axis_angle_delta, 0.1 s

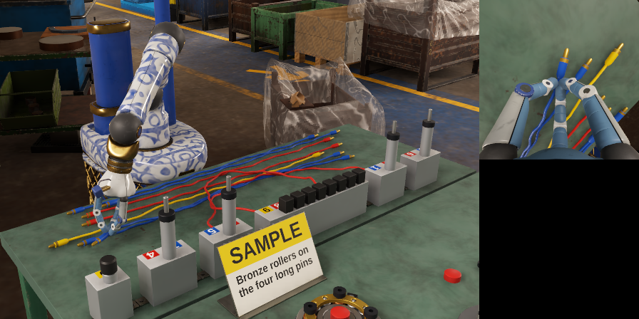R 492 -350 45, 2 -27 -96, -100 -7 0, 0, tips 0 -11 147, 6 4 148, -2 4 143. Base. Camera 1652 -838 764, -73 56 -40, 61 79 -1

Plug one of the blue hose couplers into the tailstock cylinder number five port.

position: 0.6 0.3 1.6; rotation: 0.12 0.97 -0.19 0.1; gripper: 3.9; thumb: 0.0 2.9 -1.9; index: -3.4 -2.0 -3.3; middle: 2.5 -1.8 -2.3
base: 0.0 0.0 0.0
